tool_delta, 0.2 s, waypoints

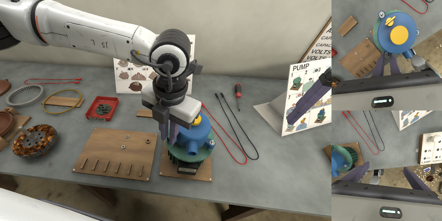R 374 283 205, 0 100 0, 93 0 -37, 128. L 9 378 234, 0 100 0, 82 0 -57, 18. Base. Head 15 48. Camera 561, 0 74 67, 100 0 0

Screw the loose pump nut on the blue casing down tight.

R500500500 L501504500500500450482 B500500500 E501500
